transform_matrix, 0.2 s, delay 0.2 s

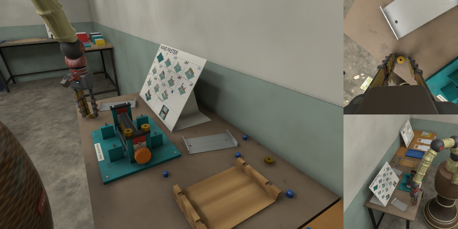R 311 464 31, 1 0 -100, 79 -62 0, 40. Base. Camera 388 -384 433, 30 82 -49, 93 -36 -3
matrix: 0.616 0.788 0.005 0.311 0.788 -0.616 -0.001 0.464 0.003 0.005 -1.000 0.031; gripper: 0.040
base: 0.000 0.000 0.000

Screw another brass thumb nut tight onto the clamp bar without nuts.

matrix: 0.616 0.788 0.006 0.311 0.788 -0.616 0.002 0.464 0.005 0.004 -1.000 0.026
